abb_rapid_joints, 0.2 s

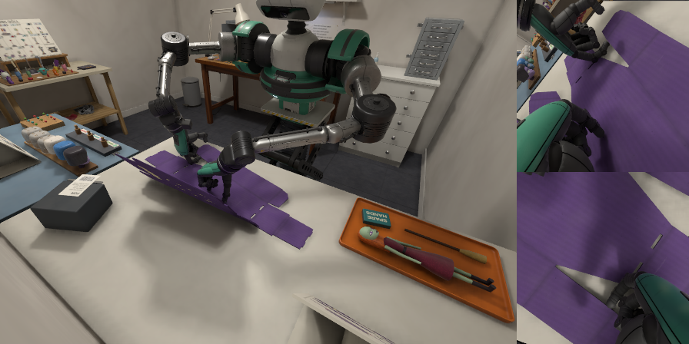R joints 103 37 -111 87 112 -84 51, 428 -137 819, -84 10 -53, 52 -6 -85, 35, tips 15 12 111, 15 81 112, 6 44 71, -10 41 63, -21 40 57. L joints 83 35 -85 80 106 -56 -63, 554 53 798, 12 -1 -99, 8 100 0, 37, tips 14 -11 125, 15 -83 126, 6 -44 71, -10 -41 63, -21 -39 57. Torso joints 198. Base. Camera 917 463 1272, -66 -47 -59, -60 80 3
T_ROB_R: MoveAbsJ [103.5,37.4,-111.3,86.5,111.6,-83.6,50.6], vmax, fine, tool0;
T_ROB_R: g_MoveTo 34.7;
T_ROB_R: Set_thumb [15.1,12.4,111.2];
T_ROB_R: Set_index [15.0,80.6,111.5];
T_ROB_R: Set_middle [6.2,43.6,71.5];
T_ROB_R: Set_ring [-9.8,41.1,62.9];
T_ROB_R: Set_little [-21.1,39.6,56.7];
T_ROB_L: MoveAbsJ [83.3,35.4,-85.1,79.9,106.1,-55.9,-63.0], vmax, fine, tool0;
T_ROB_L: g_MoveTo 37.3;
T_ROB_L: Set_thumb [13.6,-11.3,124.6];
T_ROB_L: Set_index [14.6,-83.5,125.8];
T_ROB_L: Set_middle [6.3,-43.8,71.0];
T_ROB_L: Set_ring [-9.9,-40.9,63.0];
T_ROB_L: Set_little [-21.1,-39.2,57.1];
Set_torso [198.2];
Set_base [0.0,0.0,0.0];

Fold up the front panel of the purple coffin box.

T_ROB_R: MoveAbsJ [103.1,36.7,-111.4,85.2,111.7,-83.9,50.0], vmax, fine, tool0;
T_ROB_R: g_MoveTo 37.4;
T_ROB_R: Set_thumb [15.0,11.9,111.2];
T_ROB_R: Set_index [15.1,86.5,111.2];
T_ROB_R: Set_middle [6.2,43.5,74.0];
T_ROB_R: Set_ring [-9.8,41.0,64.6];
T_ROB_R: Set_little [-21.1,39.6,58.5];
T_ROB_L: MoveAbsJ [81.9,34.6,-85.5,77.9,106.3,-55.7,-64.6], vmax, fine, tool0;
T_ROB_L: g_MoveTo 51.8;
T_ROB_L: Set_thumb [15.0,-1.2,124.7];
T_ROB_L: Set_index [14.7,-92.5,125.8];
T_ROB_L: Set_middle [6.3,-43.8,72.0];
T_ROB_L: Set_ring [-10.0,-40.0,64.5];
T_ROB_L: Set_little [-20.6,-39.4,58.2];
Set_torso [197.1];
